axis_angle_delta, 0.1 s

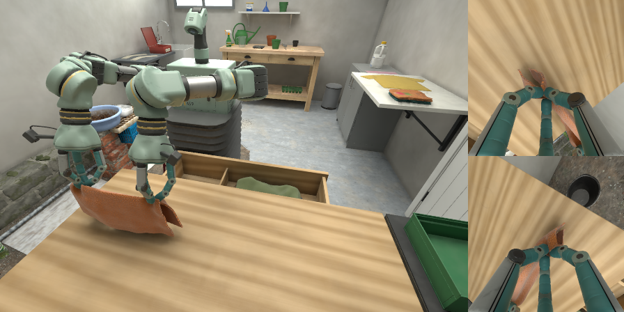R 692 -84 996, 36 -1 -93, -93 1 -36, 5, tips 0 -3 146, 3 14 145, -13 5 142. L 692 115 996, 35 0 -94, 94 0 35, 5, tips 0 5 146, 8 -8 146, -13 -6 142. Base. Camera 994 381 1358, -80 -19 -57, -24 97 1

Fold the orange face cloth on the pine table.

right position: -0.5 0.1 -0.5; rotation: -0.01 -1.00 0.00 0.7; gripper: 3.4; thumb: 0.0 2.9 -2.3; index: -3.1 -2.9 -3.4; middle: 3.0 -1.4 -2.3
left position: -0.5 0.1 -0.5; rotation: -0.19 -0.90 -0.38 1.3; gripper: 3.2; thumb: 0.0 -3.1 -2.4; index: -3.5 2.3 -3.4; middle: 2.7 1.5 -2.2
base: 0.0 0.0 0.0
